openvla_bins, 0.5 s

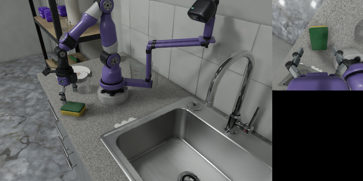R -286 31 883, 1 84 54, 22 -53 82, 82. Camera 1491, -1 -84 -54

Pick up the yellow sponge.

128 153 147 128 128 128 255
